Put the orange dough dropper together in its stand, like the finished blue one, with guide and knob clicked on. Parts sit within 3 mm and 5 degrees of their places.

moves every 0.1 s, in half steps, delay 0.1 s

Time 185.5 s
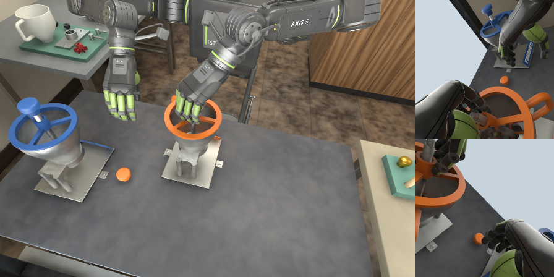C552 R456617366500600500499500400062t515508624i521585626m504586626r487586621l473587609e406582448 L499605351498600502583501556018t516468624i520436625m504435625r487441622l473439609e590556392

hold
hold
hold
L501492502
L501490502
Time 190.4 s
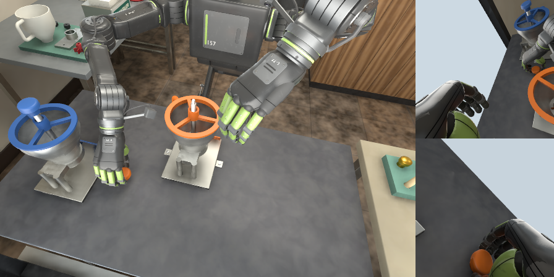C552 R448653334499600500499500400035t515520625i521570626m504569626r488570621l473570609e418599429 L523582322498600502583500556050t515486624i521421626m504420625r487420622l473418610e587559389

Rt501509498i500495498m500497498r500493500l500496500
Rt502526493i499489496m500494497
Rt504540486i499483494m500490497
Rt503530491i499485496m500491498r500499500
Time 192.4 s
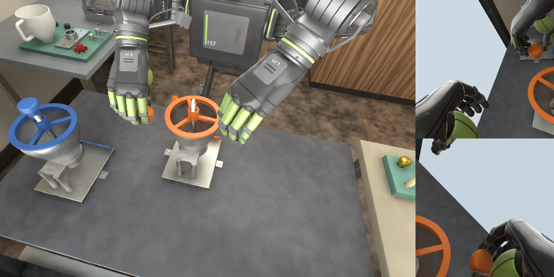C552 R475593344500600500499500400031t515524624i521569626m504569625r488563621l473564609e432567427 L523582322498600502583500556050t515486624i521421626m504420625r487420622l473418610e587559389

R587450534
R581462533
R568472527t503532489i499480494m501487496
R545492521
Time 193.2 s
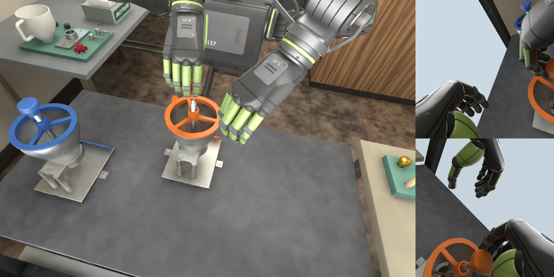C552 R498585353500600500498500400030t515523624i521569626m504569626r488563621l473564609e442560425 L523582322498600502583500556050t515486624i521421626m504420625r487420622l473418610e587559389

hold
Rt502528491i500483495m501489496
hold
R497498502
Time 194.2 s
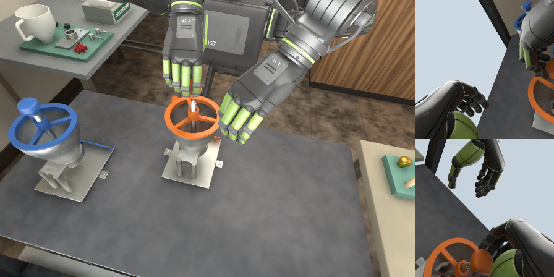C552 R498585353500600500499500400030t515523624i522569626m503569625r488563621l473564609e442560425 L523582322498600502583500556050t515486624i521421626m504420625r487420622l473418610e587559389

R501510502496500501500
R501508502
R499508503
R499508503
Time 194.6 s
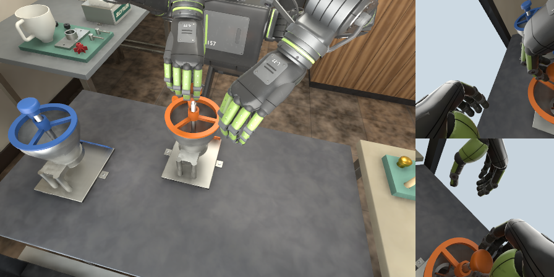C552 R498588353500600498498498400030t515523624i522569626m503569625r488563621l473564609e441561425 L523582322498600502583500556050t515486624i521421626m504420625r487420622l473418610e587559389

R499510503
R499510503
R498510501
R499510503
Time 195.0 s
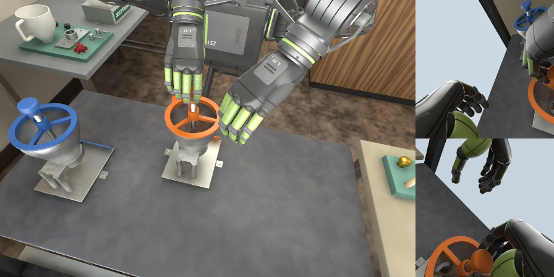C552 R498590353500600498498498400030t515523624i522569626m503569625r488563621l473564609e440563425 L523582322498600502583500556050t515486624i521421626m504420625r487420622l473418610e587559389

R499510503
R499508503
R499498503t503531489i498481494m501487495
Rt503532489
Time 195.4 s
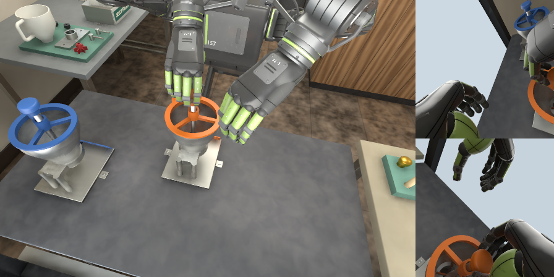C552 R498591353500600498498498400030t515523624i522569626m503569625r488563621l473564609e440563425 L523582322498600502583500556050t515486624i521421626m504420625r487420622l473418610e587559389

hold
hold
hold
hold
hold
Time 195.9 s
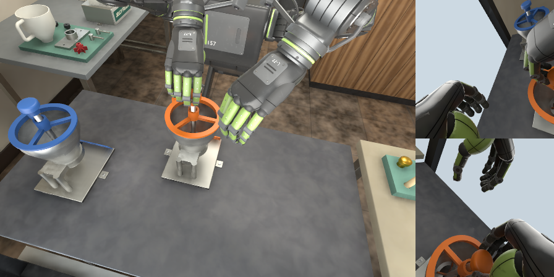C552 R498591353500600498499498400030t515523624i520569626m503569625r488563621l473564609e440563425 L523582322498600502583500556050t515486624i521421626m504420625r487420622l473418610e587559389

R498504501
R498508501
R499512503t503535487i500479493m501486494
R498518501t504538484i500477492m501485494
R498522501t504539484i499476492
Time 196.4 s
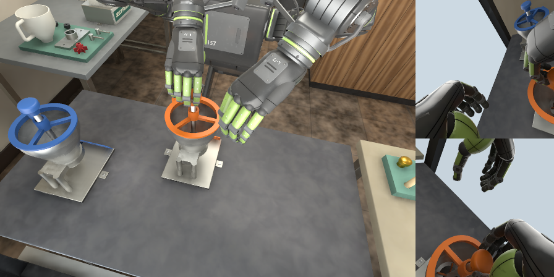C552 R498592353500600497498497400030t515524624i522569625m503568625r488563621l473564609e440563425 L523582323498600502583500556050t515486624i521421626m504420625r487420622l473418610e587559389

R498526501
R498530501
R497532499t505539483m501487496
R496538501
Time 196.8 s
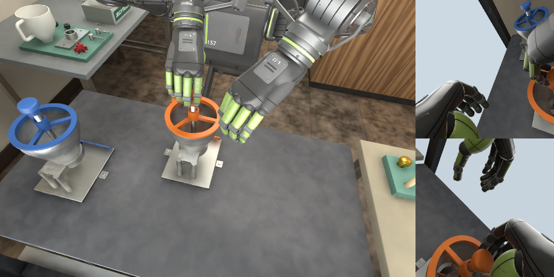C552 R498592353500600496499496400030t514524624i520569626m503569625r488563621l473564609e439564425 L523582323498600502583500556050t515486624i521421626m504420625r487420622l473418610e586559389

R497542499
R497500499503500501500
hold
R499502498 L499500498
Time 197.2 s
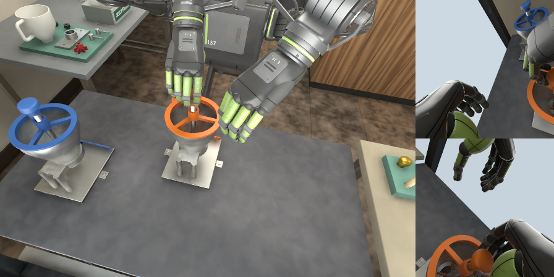C552 R498592352500600497499497400030t515525623i520570626m503569625r488563621l473564609e440563425 L523582322498600502583500556050t515486624i521421626m504420625r487420622l473418610e586559389

hold
hold
hold
R497498502501500502500
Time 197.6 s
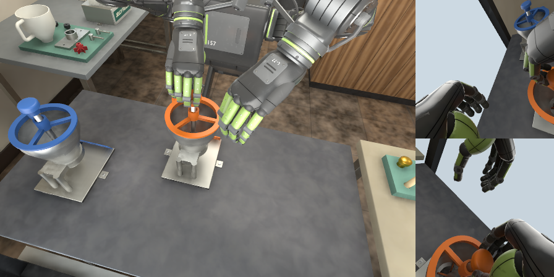C552 R498592353500600497499497400030t515525623i520570626m503570625r488563621l473564609e440563425 L523582322498600502583500556050t515486624i521421626m504420625r487420622l473418610e586559389

R497492502
hold
Rt503532489i500479494m502488497
Rt502527491i500482495m502489497
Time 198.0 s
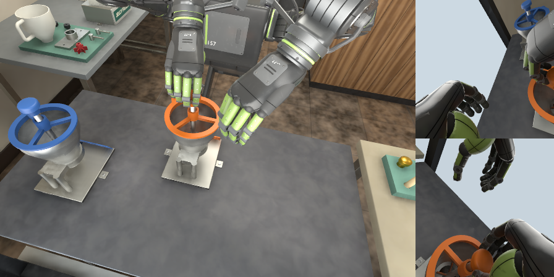C552 R498592352499600498499498400030t515525623i521570626m503570626r488563621l473564609e440563425 L523582322498600502583500556050t515486624i521421626m504420625r487420622l473418610e587559389

Rt503529490i500481494
Rt502528491i499482495
hold
Rt502521494i499487496m500492497
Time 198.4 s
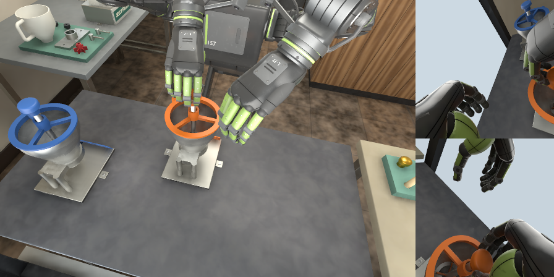C552 R498591352499600498499498400031t515524624i522570626m504570626r488563621l473564609e440563425 L523582322498600502583500556050t515486624i521421626m504420625r487420622l473418610e587559389

R499498503t501508498i500496499m500497499
R499500503t500499500i500501500m500501500r500501500l500501500
Rt500497500i500503500m500503500r500504500l500504500
R499494503t500496500i500505500m500505500r500506500l500506500
R498476504t500485499i499516499m500517499r500518500l499520500
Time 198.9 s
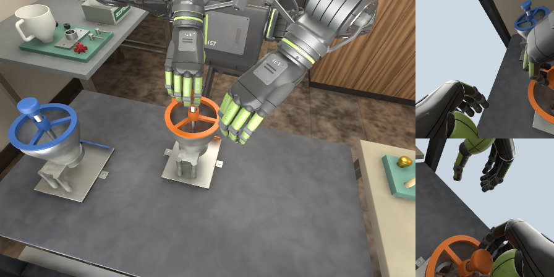C552 R498592352499600498499498400036t515521624i522572626m504572626r488565621l472566609e440563425 L523582322498600502583500556050t515486624i521421626m504420625r487420622l473418610e587559389

R500458507t500486500i499513499m500513499
R500442522t500491500i499508499m500508499r500513500l501512500
R499432539i500501500r500507500l501505500
R500436559
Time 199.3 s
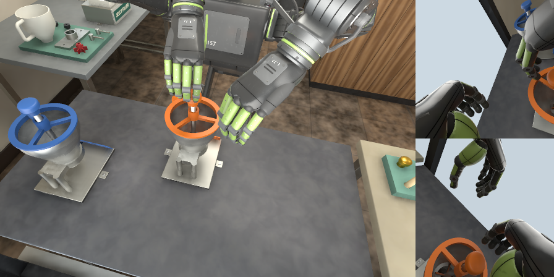C552 R498582355499600498499498400062t515508624i521585625m504585625r487582621l472585609e441558428 L523582322498600502583500556050t515486624i521421626m504420625r487420622l473418610e587559389

R500446574
R499464565i500499500
R498474549
R499488524
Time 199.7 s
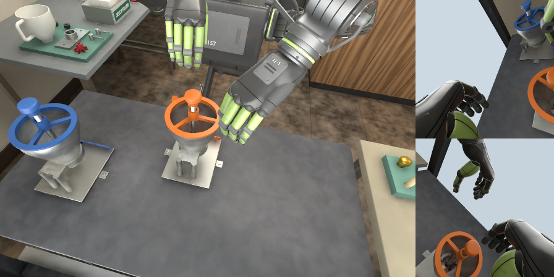C552 R498572368499600497499497400061t515509624i521585625m504585625r487585622l472587610e438553433 L523582322498600502583500556050t515486624i521421626m504420625r487420622l473418610e587559389

R499494510
hold
hold
hold
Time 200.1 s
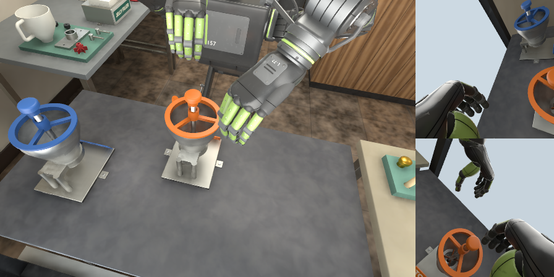C552 R498571370499600498499498400061t515509624i521584625m504585625r487585622l472587610e438553434 L523582322498600502583500556050t515486624i521421626m504420625r487420622l473418610e586559389

hold
hold
hold
hold
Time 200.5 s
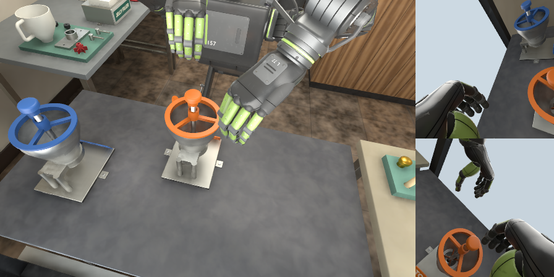C552 R498571370499600498499498400061t515509624i521584625m504585625r487585622l472587610e438553434 L523582322498600502583500556050t515486624i521421626m504420625r487420622l473418610e587559389

hold
hold
hold
hold
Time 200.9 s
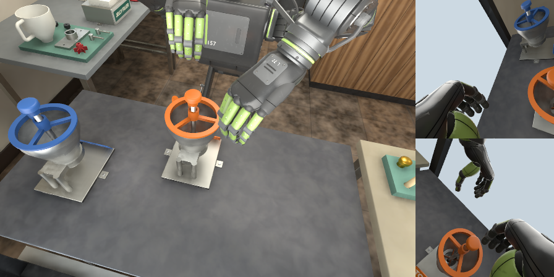C552 R498571370499600498499498400061t515509624i521584625m504585625r487585622l472587610e438553434 L523582322498600502583500556050t515486624i521421626m504420625r487420622l473418610e587559389

done
